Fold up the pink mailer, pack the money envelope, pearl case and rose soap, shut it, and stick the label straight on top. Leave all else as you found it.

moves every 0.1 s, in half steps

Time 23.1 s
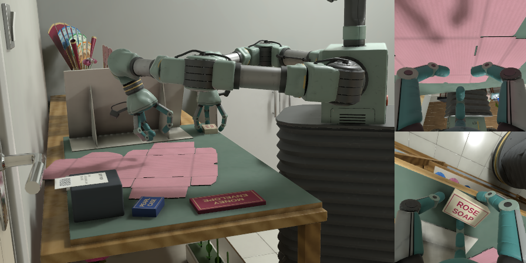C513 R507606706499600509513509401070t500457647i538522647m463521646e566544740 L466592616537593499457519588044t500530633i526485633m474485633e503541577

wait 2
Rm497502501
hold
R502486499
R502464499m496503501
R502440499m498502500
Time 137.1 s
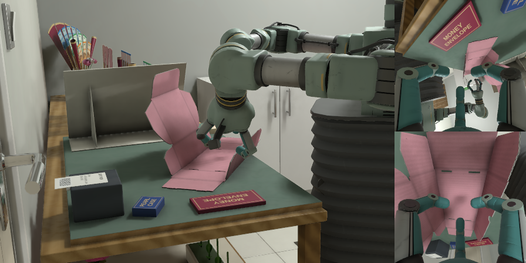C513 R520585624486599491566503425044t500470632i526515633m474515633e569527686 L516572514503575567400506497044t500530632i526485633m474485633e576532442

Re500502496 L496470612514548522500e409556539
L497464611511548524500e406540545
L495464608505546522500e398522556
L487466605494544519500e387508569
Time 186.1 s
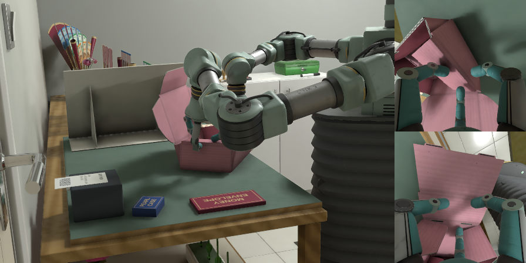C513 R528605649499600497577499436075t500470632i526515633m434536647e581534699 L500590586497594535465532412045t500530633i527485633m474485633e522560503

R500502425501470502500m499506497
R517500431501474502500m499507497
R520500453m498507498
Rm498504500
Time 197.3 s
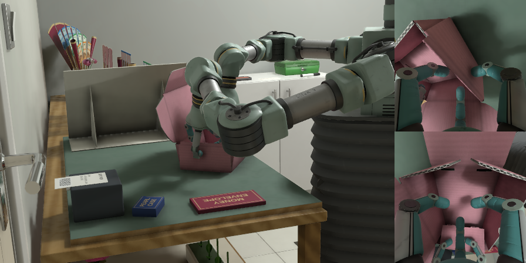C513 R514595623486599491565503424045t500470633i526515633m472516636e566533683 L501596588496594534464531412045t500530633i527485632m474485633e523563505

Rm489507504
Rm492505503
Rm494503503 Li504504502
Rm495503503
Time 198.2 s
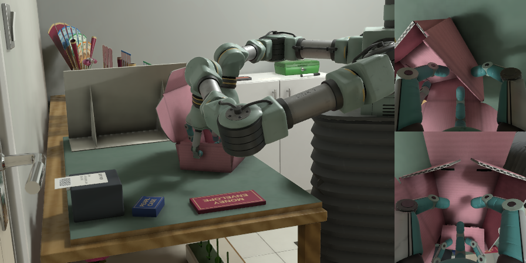C513 R514595623486599491565503424059t500470633i526515633m455526643e566533683 L501596588497594534464531412044t500530633i526485633m474485633e523563505

Rm495503502
Rm495503502
R502500499m495503501
R502516499m495503501
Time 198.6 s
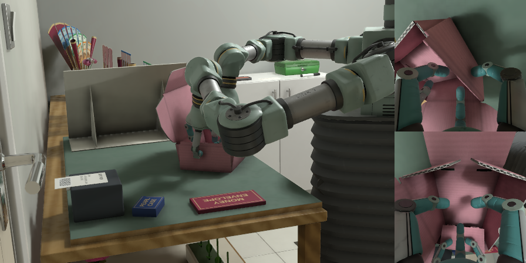C513 R514595623486599491565503424064t500470633i526515633m448530646e566533683 L501596588497594534464531412044t500530633i526485633m474485633e523563505

R502536499m495503501
R502552499m495503501
R503558501m495503501
R503552501m495503500
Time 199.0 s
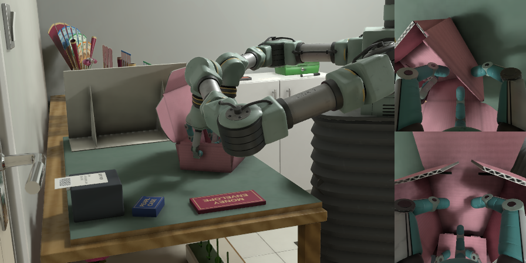C513 R514604623486599491565503424069t500470633i526515633m441534647e566538683 L501596588497594534464531412044t500530633i526485633m474485633e523563505

R503544501m495503500
R502538499m495503500
R502534499m495503500
R502524499
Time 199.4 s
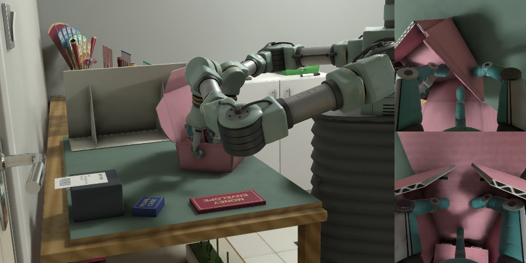C513 R514609623486599491565502424074t500470633i526514631m435538647e566543682 L501596588496594534464531412044t500530633i526485633m474485633e523563505

Rm497502500 Li504503501
Rm497502500
Rm498502499
Rm500501499 Li503503501
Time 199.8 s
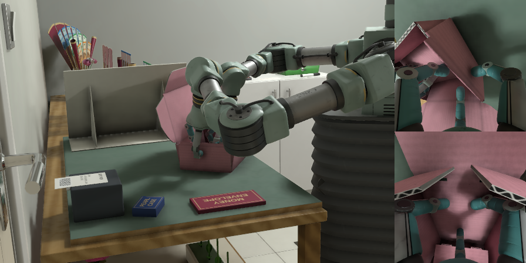C513 R515609623486599491565502424075t500470633i525514630m432539646e566543683 L501596588496594534464531412045t500530633i527485633m474485633e523563505

Rm502500499
Rm504499500 L502508499496502500500
L504516500491500500500
L507526501487500498500
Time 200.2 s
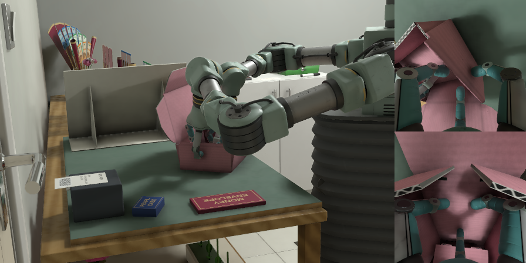C513 R515610623486599491565502424075t500470632i525514630m433539645e566543682 L501597588497595532464529411044t500530633i526484632m474485633e522563505

Rm502499502 L507534501486500496500
R501500497m504499503 L507532501488500495500
R500478496m506498504 L504528500i500504501m503501499
R496464484 Lt500497499i497506499m506504497
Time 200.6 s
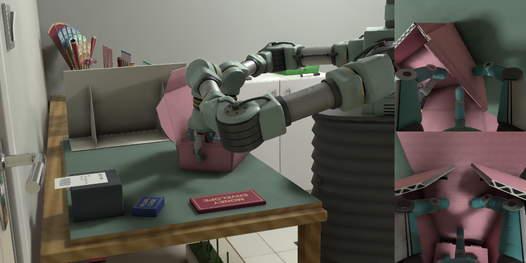C513 R514608622486599491565502424074t500470633i526514632m435538648e566543682 L502600589499596527466525409047t500532633i524481631m475483632e522562508

R490458465m506498503 L503516496t500494498i494508498m508506496
R484466447m500500499 Lt500493497i493509497m508507496
R480482435m497501498 Lt500493498
R480496438m496502497
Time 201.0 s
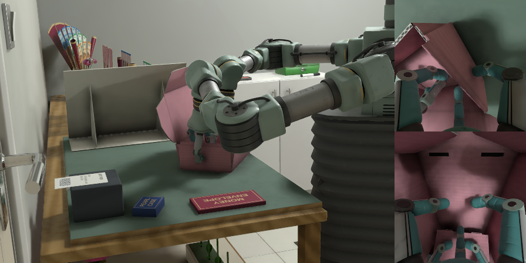C513 R512604614486599491565503424073t500470633i527515633m437537648e562539677 L502600589499596527465525409044t500532632i522480631m477483631e522563508

R483504448m496501498 Li496509498m505507498
R485510456m493503498
R486516458m484507495 Lt500495499i498508499m503506499
R487516459m483506496 L504510500t500495499i499507499m502505499
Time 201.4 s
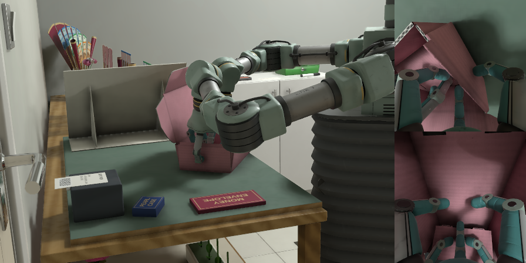C513 R509605609485599491564502424062t500470633i527515633m451528650e559540671 L502601588498597526466524409041t500534633i521483630m479486630e522562508

R489514460m483506497 L505510504t500495499i501504500m500502500
R491512464m484508497 L508510510t500494499i503502502m498501501
R492512465502498499500m486510497 Lt500493499
R495522471m487513498 Li504501502m497499501
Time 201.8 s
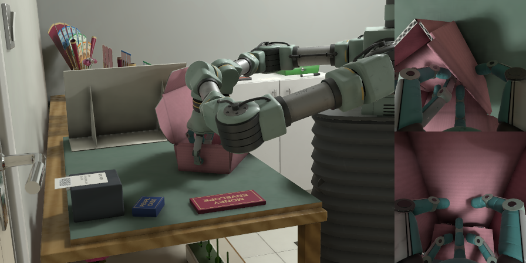C513 R508605605485598490565502424053t500470633i527515633m461520649e558541667 L501601588498597525466523409044t500538633i522486631m478487631e522563508

R496538477m488515499 Lt500493500i503500501
R499544482m489516500 Lm498499501
R502540483m489516500 Lm498499501
Rm488515500 L505492504500502500500t500490499i502499501m497498501
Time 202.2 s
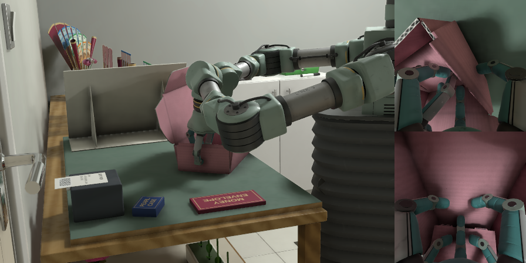C513 R507607604483598487564501423049t500470633i527515633m469520648e558544667 L502601588498597525466523409048t500540634i525486632m476486632e522562508

L502470495497502499500t500487498m498499501
Rm487512500 L500448488489502501500t500486497
Rm486511501 L499428482484502504500t500485495
Rm485509501 L497428481479508507500t500486494
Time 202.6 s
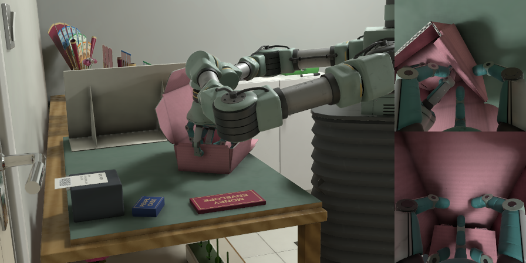C513 R507607604483598486564500424048t500470633i527515633m470519647e558544668 L501596586497598520466518408046t500533635i526485633m474485633e520557508

Rm484507501 L492444482480518509500
Rm484506501 L487464480482530510500t500492496
Rm484507501 L482480480485538510500
Rm485509501 L479488478487542509500t500504501
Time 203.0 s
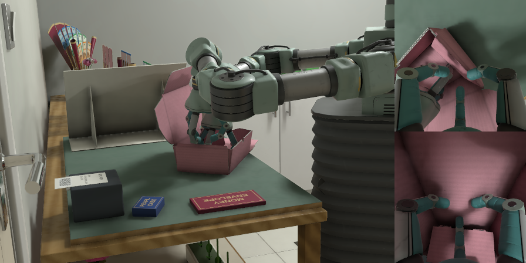C513 R507608603483598486565500424050t500470633i527515633m466518647e558545667 L499588582493599510451505413039t500522630i526485633m474485633e518547510

Rm486510501 L479490478489542509500t500507503
Rm487512501 L479492478489542509500t500507503
Rm488513500 L480494477489542509500
Rm488514500 L483494482490536508500
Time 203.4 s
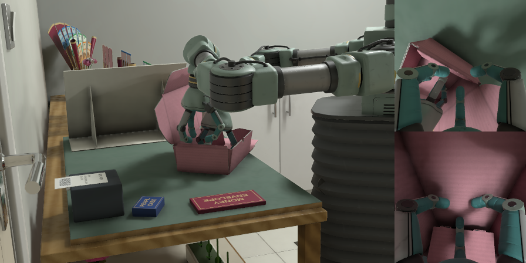C513 R507608603483598487565501424050t500470633i527515633m466519646e558544667 L496587579490599505431497427044t500530633i526485633m474485633e518542509

Rm488514500 Lt500501500
Rm488514500
Rm488514500
Rm487512499 L500498496
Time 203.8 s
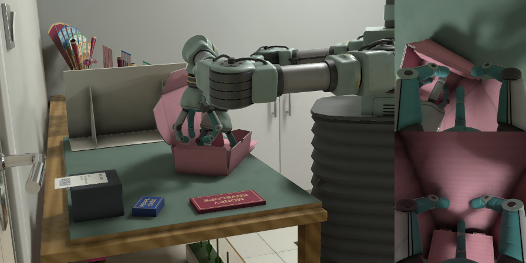C513 R507609602484598487565501424058t500470633i525515632m457529645e557545666 L495587578489599504427494432044t500530633i526485633m474485633e518540508

R505520497m486509499
Rm484505498
Rm485500499
Rm488496500
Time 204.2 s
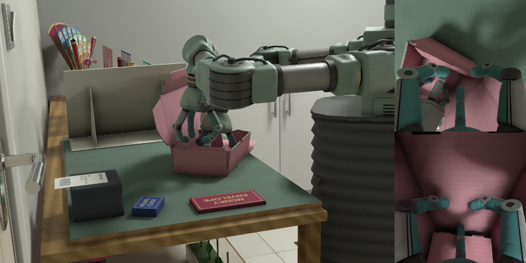C513 R507609602485598489565501424062t500470633i522514630m448532643e557545665 L495587578489599504427494432044t500530633i526485633m474485633e518540508

Rm494492502
L500498496
L500496488
L498496476
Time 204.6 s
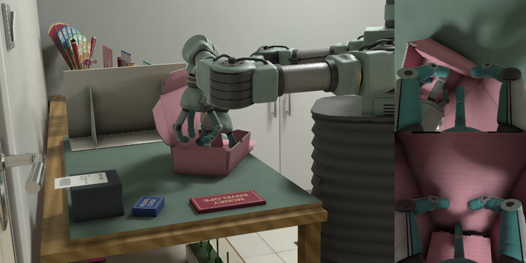C513 R507609602485598488566501425062t500470633i523513631m445527645e557545665 L495587577489599504427494432044t500530633i526485633m474485633e518540508

L497498461
L496504456501502502500
L498512463
L499518478
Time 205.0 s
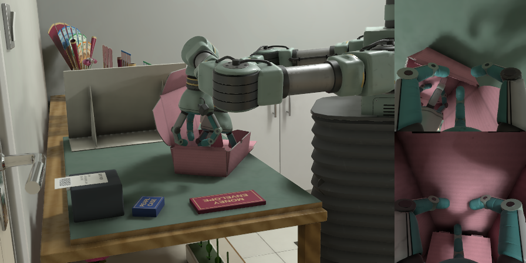C513 R507609602485598489566501425063t500470633i523513631m444525645e557544665 L494588570488599504426494433044t500530633i526485633m474485633e520540502

L500522491
L503522501
L503520505
L503520505
